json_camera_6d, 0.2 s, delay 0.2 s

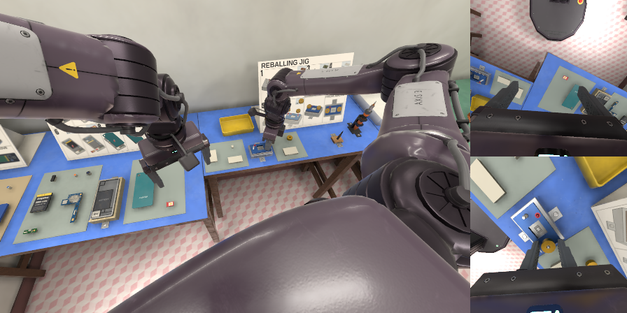R 141 -53 780, 0 57 82, 35 -77 53, 33. L -122 33 445, 0 57 82, -85 43 -30, 110. Camera 664, 0 -57 -82
{"right": {"position": [0.141, -0.053, 0.780], "rotation": [-0.938, -0.283, 0.199, 0.347, -0.774, 0.531], "gripper": 0.033}, "left": {"position": [-0.122, 0.033, 0.445], "rotation": [0.521, 0.702, -0.485, -0.854, 0.429, -0.296], "gripper": 0.110}}

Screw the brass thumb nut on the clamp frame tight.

{"right": {"position": [0.141, -0.053, 0.780], "rotation": [-0.912, -0.335, 0.235, 0.410, -0.751, 0.518], "gripper": 0.012}, "left": {"position": [-0.122, 0.033, 0.445], "rotation": [0.521, 0.703, -0.484, -0.854, 0.429, -0.295], "gripper": 0.110}}
